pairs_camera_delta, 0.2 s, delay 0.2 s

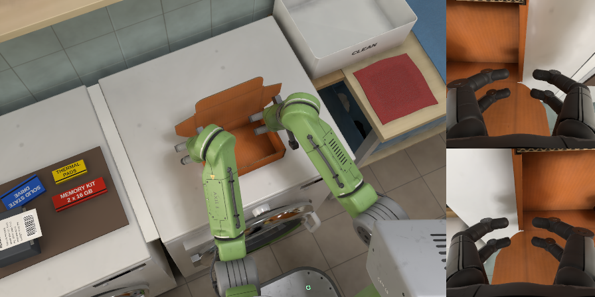R 129 -87 1308, -18 -3 98, -91 38 -16, 34, tips 19 -25 130, 18 25 130, -18 25 130, -18 -25 130. L -62 -7 1275, -18 -1 98, -91 39 -16, 34, tips 18 25 131, 18 -25 130, -18 -25 131, -18 25 131. Base. Camera 1274, 0 -37 -93

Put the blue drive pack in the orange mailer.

R: position x=+3 y=+2 z=-2 rotation rx=-0.8 ry=-0.1 rz=-0.2 thumb thumb_x=+0 thumb_y=+0 thumb_z=+0 index index_x=+0 index_y=+0 index_z=+0 middle middle_x=+0 middle_y=+0 middle_z=+0 ring ring_x=+0 ring_y=+1 ring_z=+0 | L: position x=-1 y=+4 z=-3 rotation rx=-0.3 ry=+0.0 rz=+0.0 grip=-1 thumb thumb_x=+0 thumb_y=-1 thumb_z=+0 index index_x=+0 index_y=-1 index_z=-1 middle middle_x=+0 middle_y=+0 middle_z=+0 ring ring_x=+0 ring_y=+0 ring_z=+0 | base forward=+0 left=+0 turn_left=+0.0
